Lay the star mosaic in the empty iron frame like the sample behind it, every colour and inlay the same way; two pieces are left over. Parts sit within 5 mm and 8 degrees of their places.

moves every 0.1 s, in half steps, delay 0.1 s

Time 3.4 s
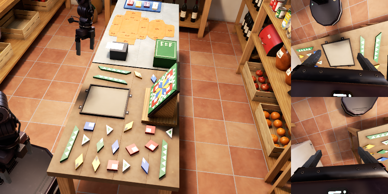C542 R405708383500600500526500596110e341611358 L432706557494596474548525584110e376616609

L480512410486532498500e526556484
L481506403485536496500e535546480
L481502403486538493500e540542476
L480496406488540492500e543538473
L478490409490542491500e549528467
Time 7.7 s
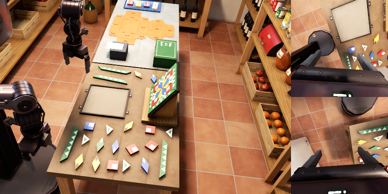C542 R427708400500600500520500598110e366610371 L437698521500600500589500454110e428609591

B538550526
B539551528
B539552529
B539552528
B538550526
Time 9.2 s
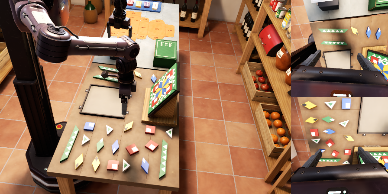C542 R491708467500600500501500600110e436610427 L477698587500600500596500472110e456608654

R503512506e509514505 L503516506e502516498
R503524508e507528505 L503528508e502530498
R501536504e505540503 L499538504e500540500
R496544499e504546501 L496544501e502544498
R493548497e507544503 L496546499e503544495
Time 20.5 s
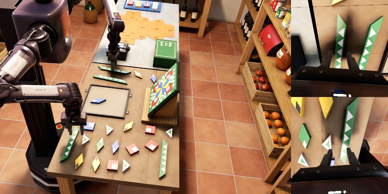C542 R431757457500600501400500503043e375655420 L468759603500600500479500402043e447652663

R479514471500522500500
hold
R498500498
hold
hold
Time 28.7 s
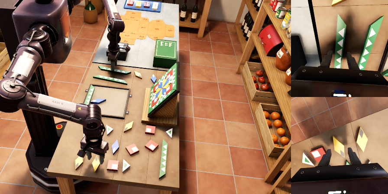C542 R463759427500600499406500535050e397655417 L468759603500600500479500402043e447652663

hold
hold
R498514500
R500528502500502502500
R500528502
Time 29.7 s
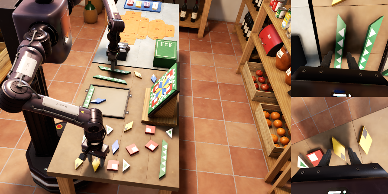C542 R463765427500600500406500535039e401655417 L468759603500600500479500402043e447652663

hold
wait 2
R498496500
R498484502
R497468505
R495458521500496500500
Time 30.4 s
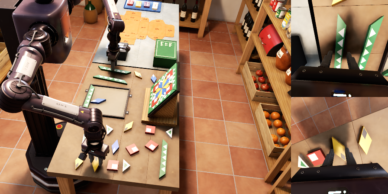C542 R463763427500600500406500535033e399655417 L468759603500600500479500402043e447652663

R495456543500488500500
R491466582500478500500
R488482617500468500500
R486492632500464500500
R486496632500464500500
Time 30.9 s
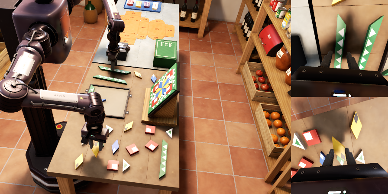C542 R461755448500600499401500516033e403655417 L468759603500600500479500402043e447652663

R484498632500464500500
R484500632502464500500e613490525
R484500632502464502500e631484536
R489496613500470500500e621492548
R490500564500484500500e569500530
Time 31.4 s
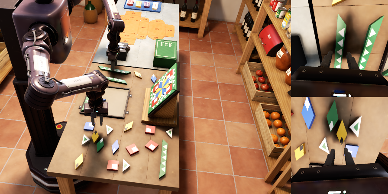C542 R457755483500600500402500482027e432654424 L468759603500600500479500402043e447652663

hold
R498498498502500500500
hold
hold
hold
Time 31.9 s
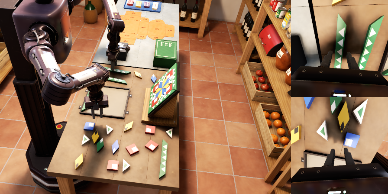C542 R457754488500600500402500478027e434654426 L468759603500600500479500402043e447652663

R499502484500514500513 L488486502
R498506460500532500500 L474476500
R498510423500558498500 L455484499
R498512397500576498500 L441500499
R498514411500566500500 L449512500e482526513
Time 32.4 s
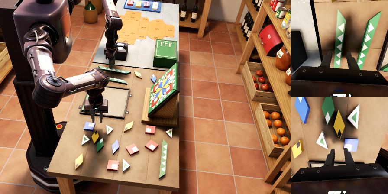C542 R457756476500600500401500510037e418655419 L461756603500600500479500402043e443652666

R500516445500542500500 L468516501
R501512478500520500500 L486512504
hold
hold
hold
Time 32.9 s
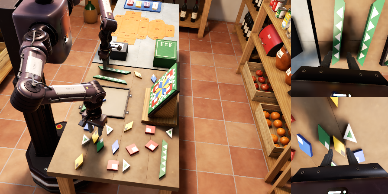C542 R457759466500600500407500538040e412656418 L456759603500600500479500402043e441655667

R498498500
hold
R500498500
hold
hold
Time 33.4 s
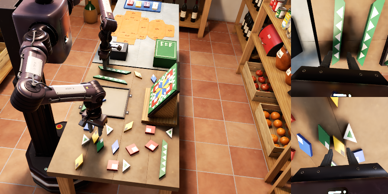C542 R457759466500600500407500537040e412656418 L455759603500600500479500402043e441655667

hold
R496514501
R496526501498500500500
R498526498
R498518500500500500487
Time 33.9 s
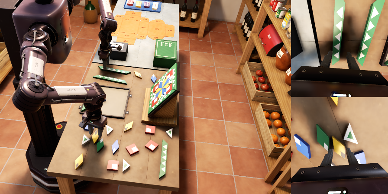C542 R457763465500600499407500537040e414656418 L455759603500600500479500402043e441655667

R498508500 L498500500
R498502500
hold
hold
hold
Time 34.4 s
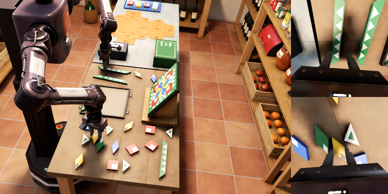C542 R457765465500600500407500537033e415657418 L455759603500600500479500402043e441655667

R498496500
R496484501
R497468505500498500500
R497458519500492500500
R498456537500484500500
R495468572500470500500
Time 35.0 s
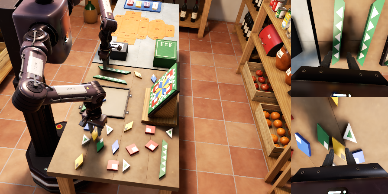C542 R457758468500600500406500533033e414655418 L455759603500600500479500402043e441655667

R494482604500458500500
R490494617500452500500e625498549
R490498619500450500500e632500566
R490498617500450500500e629502587
R488498615500450500500
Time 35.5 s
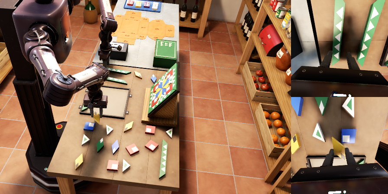C542 R455755496500600499400500492033e446656434 L456759603500600500479500402043e441655667

R490498615500450500500
R490500617500452500500
R488504617502452500500
R489508611502452500500e558500624
R491512582502464500500e539484603
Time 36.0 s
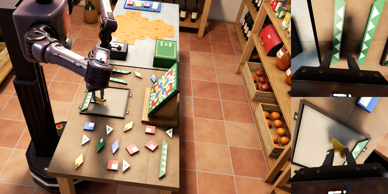C542 R453756528500600499415500448033e469659466 L455759603500600500479500402043e441655667

R494514550500478500500e520494564
R497510521e506504527
R498504502e503500504
R499498496502500500500
R498498498
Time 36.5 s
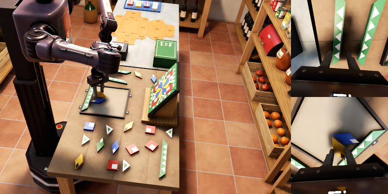C542 R452758538500600499423500436033e472658475 L455759603500600500479500402043e441655667

hold
R498504498
R499508496
R499512496
R500514498
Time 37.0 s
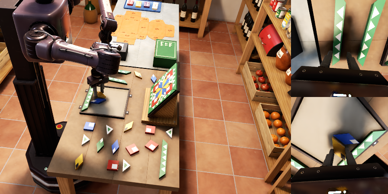C542 R452759538500600500423500436033e472659475 L455759603500600500479500402043e441655667

R498516498
R498516498500500500510
R498510498500500500507
hold
R498500498
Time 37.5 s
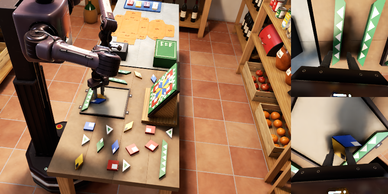C542 R452763538500600499423500436042e472661476 L455759603500600500479500402043e441655667

R498498498
R498486498
R499474496
R501466480502504500500
R501466455500510500500
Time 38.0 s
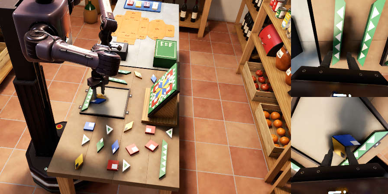C542 R452760537500600500423500437040e471658472 L455759603500600500479500402043e441655667

R503478415500520500500
R501494380500528500500e444482375
R495500367500532500500e424482362
R487500366500532500500e400486366
R478498370500532500500e379486373
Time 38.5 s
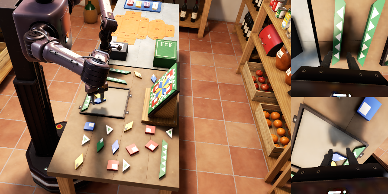C542 R452756510500600500410500456040e454653440 L456759603500600500479500402043e441655667

R470498375500532500500
R466498384500530500500
R460500389498528500500
R456502398498528500500
R451506405500526500500
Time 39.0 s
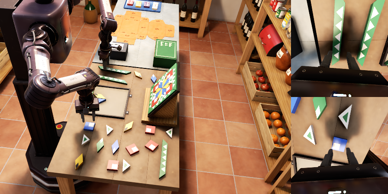C542 R444756477500600500402500483040e408655417 L455759603500600500479500402043e441655667

R450508413500524500500e346504502
R459512432498520500500e405486511
R473514456498512500500
R491508481
hold
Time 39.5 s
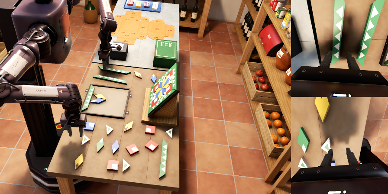C542 R434759459500600501400500500040e382654419 L455759603500600500479500402043e441655667

hold
hold
hold
hold
B505500500
B516500500
